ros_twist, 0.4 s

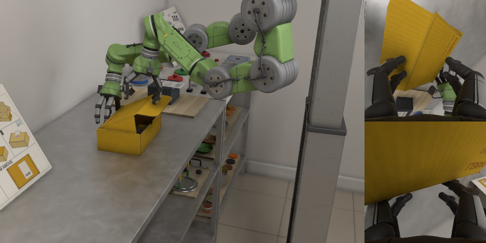R 643 -22 47, 0 50 -86, 0 86 50, 61, tips 18 -39 146, 18 38 147, -18 38 147, -18 -38 147. L 500 8 174, 21 -1 -98, 92 35 20, 82, tips 18 49 147, 18 -49 147, -18 -49 147, -18 49 147. Base. Camera 30 1438 720, 20 -90 -39, -97 -23 3

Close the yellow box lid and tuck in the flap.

right_twist: {linear: {x: 0.000, y: 0.000, z: 0.000}, angular: {x: 0.00, y: 0.00, z: 0.00}}
right_gripper: {position: 0.060}
right_thumb: {thumb_x: 0.001, thumb_y: 0.003, thumb_z: 0.003}
right_index: {index_x: 0.000, index_y: 0.000, index_z: 0.000}
right_middle: {middle_x: 0.000, middle_y: 0.000, middle_z: 0.000}
right_ring: {ring_x: 0.000, ring_y: 0.000, ring_z: 0.000}
left_twist: {linear: {x: -0.034, y: 0.000, z: 0.126}, angular: {x: 0.00, y: -0.43, z: 0.00}}
left_gripper: {position: 0.082}
left_thumb: {thumb_x: 0.000, thumb_y: 0.000, thumb_z: 0.000}
left_index: {index_x: 0.000, index_y: 0.000, index_z: 0.000}
left_middle: {middle_x: 0.000, middle_y: 0.000, middle_z: 0.000}
left_ring: {ring_x: 0.000, ring_y: 0.000, ring_z: 0.000}
cmd_vel: {linear: {x: 0.000, y: 0.000}, angular: {z: 0.000}}
